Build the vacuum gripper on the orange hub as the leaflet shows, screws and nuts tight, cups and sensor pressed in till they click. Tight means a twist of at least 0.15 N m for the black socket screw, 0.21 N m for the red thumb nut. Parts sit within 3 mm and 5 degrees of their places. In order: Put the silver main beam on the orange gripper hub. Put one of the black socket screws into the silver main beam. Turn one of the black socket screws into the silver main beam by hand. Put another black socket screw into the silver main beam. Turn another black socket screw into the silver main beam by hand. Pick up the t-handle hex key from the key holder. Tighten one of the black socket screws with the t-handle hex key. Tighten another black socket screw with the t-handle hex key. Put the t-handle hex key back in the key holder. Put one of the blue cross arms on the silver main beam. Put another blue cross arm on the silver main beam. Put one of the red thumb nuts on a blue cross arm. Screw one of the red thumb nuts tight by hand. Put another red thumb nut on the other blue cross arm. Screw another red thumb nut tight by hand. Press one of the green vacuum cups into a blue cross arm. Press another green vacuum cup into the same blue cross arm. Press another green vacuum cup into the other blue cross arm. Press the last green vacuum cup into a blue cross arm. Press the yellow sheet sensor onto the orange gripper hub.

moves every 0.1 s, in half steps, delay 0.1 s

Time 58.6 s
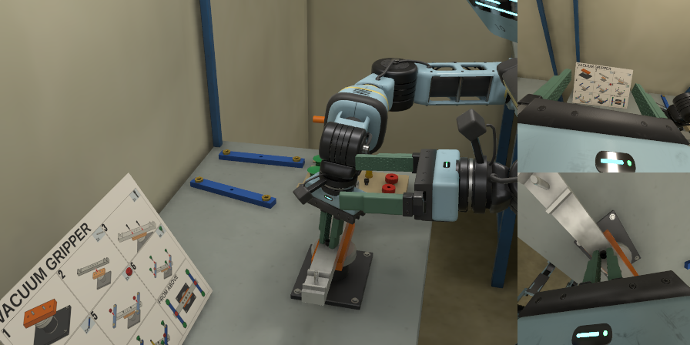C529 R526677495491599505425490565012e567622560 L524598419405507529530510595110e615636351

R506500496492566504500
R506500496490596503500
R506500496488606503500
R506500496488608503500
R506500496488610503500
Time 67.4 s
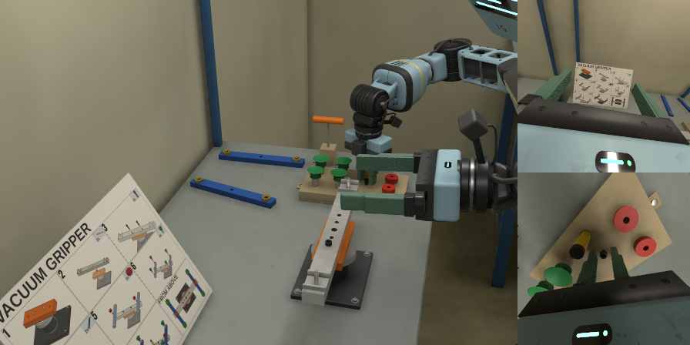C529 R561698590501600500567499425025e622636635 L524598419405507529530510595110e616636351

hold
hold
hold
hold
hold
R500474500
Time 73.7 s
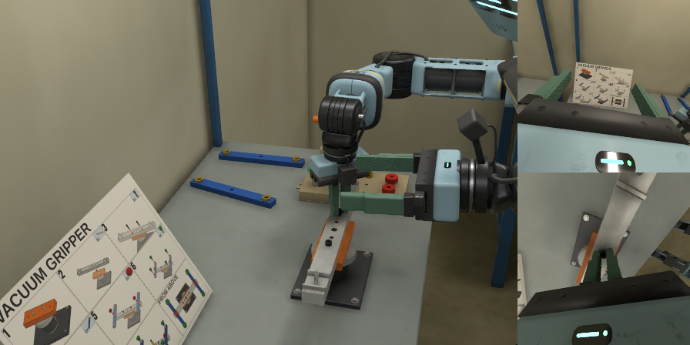C529 R534676521501600501598498520011e573626586 L524598419405507529530510595110e616636351

R500500500500610500500
R500500500500610500500
R500500500502610500500e500494500
R500500500502608500500
R502500500502608500500
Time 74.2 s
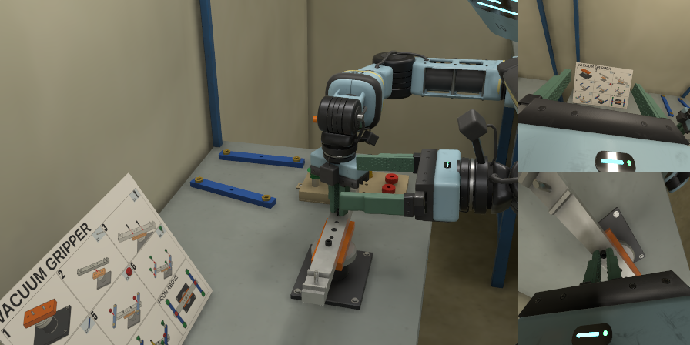C529 R534676521502600501567499426011e573626586 L524598419405507529530510595110e616636351

R502500500502610502500
R502500500502610502500
R502500500500610500500
R502500498500608500500
R502500498500608500500
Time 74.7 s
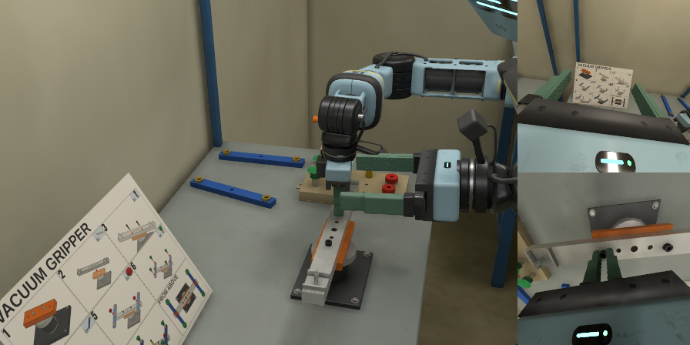C529 R534676521501600500471501404011e573627587 L524598419405507529530510595110e616636351

R502500498500610500500
R502500498500610500500e500496500
R500500498500610500500
R500500498500608500500
R500500498500602500500
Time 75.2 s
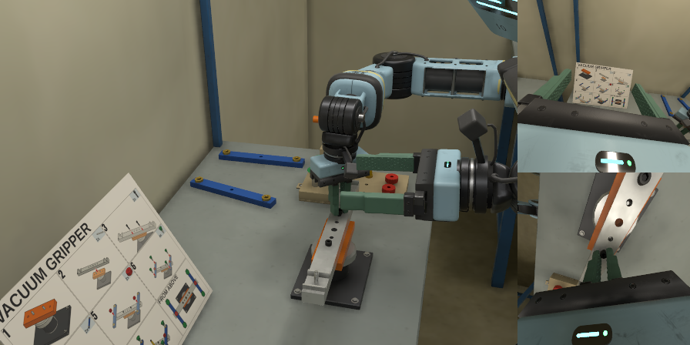C529 R534676521501600501403501476011e573627587 L524598419405507529530510595110e616636351

R500500498500564500500
hold
hold
R500500498500500500500
hold
hold
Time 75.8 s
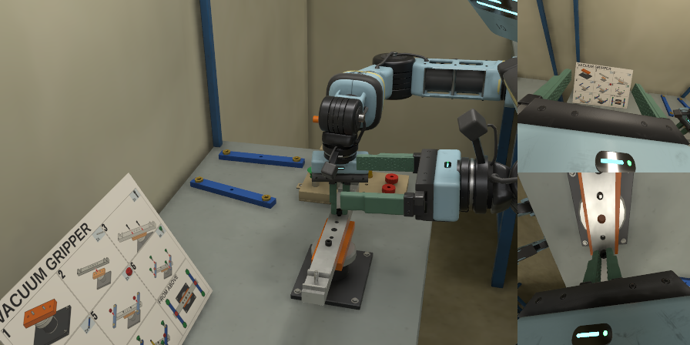C529 R534676521501600501401501514011e573627586 L524598419405507529530510595110e616636351

R500500498498500500511
hold
hold
hold
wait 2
R498500500500492500500
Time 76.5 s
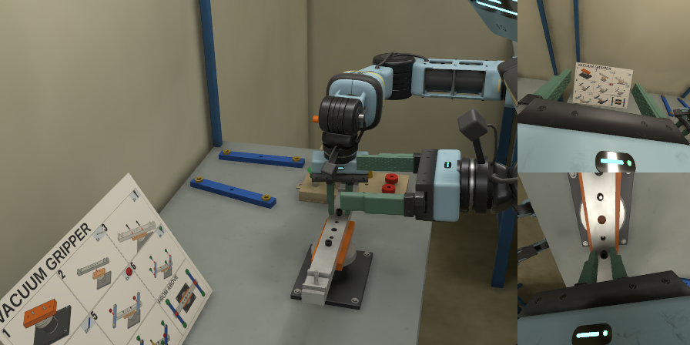C529 R534676521501600500401501515022e573627587 L524598419405507529530510595110e616636351

R498500500500454500500
R500500500500414500500
R500500500500396500500
R500500500500392500500
R500500500500392500500
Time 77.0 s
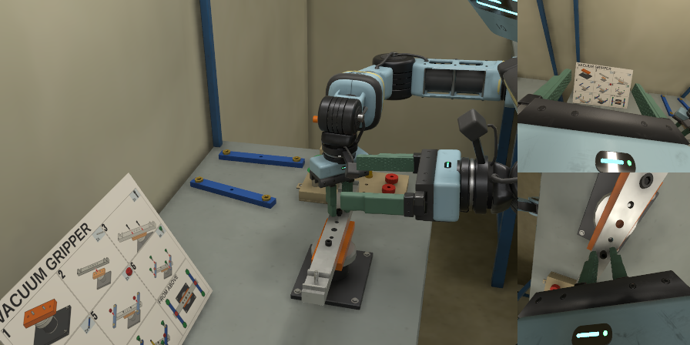C529 R534676521501600500412501453022e573627586 L524598419405507529530510595110e616636351

R500500502500392500500
R500500502500392500500
R500500500500392500500
R500500500500392500500e500492500
R500500500500392500500
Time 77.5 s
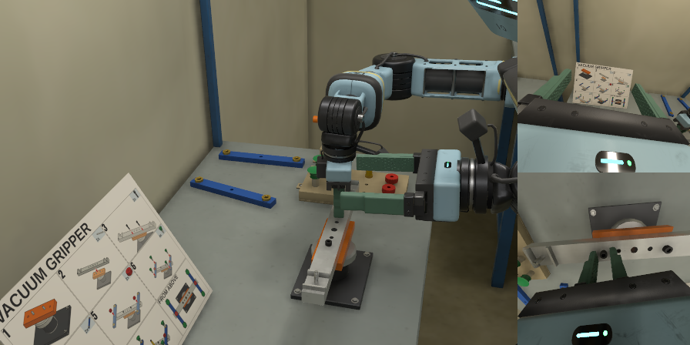C529 R534676521502600501494501400022e573627586 L524598419405507529530510595110e616636351

R500500500500392500500
R500500500500392500500
R500500500500392500500
R500500500500392500500
R500500500500392498500
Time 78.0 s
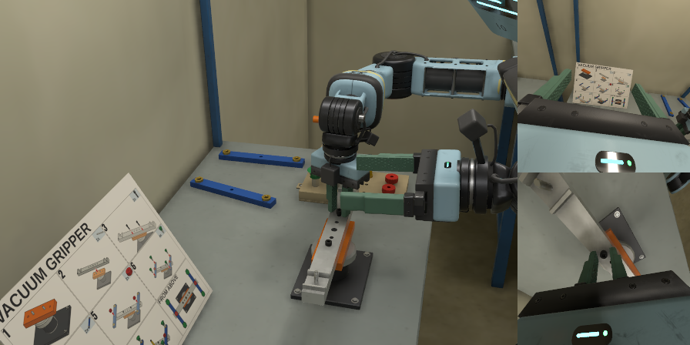C529 R534676521501600502582500442022e573626586 L524598419405507529530510595110e616636351

R500500500500392498500
R500500500500392500500
R500500500498392500500
R500500500500392498500
R500500500500392500500
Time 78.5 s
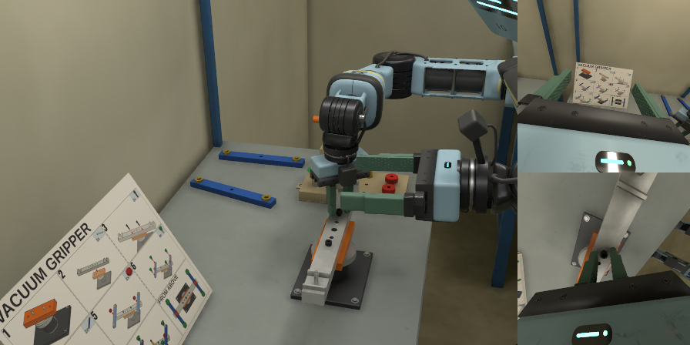C529 R534676521501600501592499539022e573627586 L524598419405507529530510595110e616636351

R500500500500392500500
R500500500500392500500
R500500500500390498500
R500500500500392498500e500492500
R500500500500392500500
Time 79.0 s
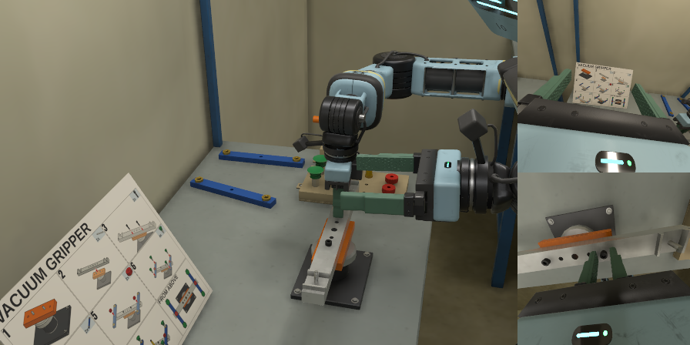C529 R534676521501600501515499599022e573627587 L524598419405507529530510595110e616636351

R498500500500392500500
R500500500500392500500
R500500498500400500500
R500500500500436500500
hold
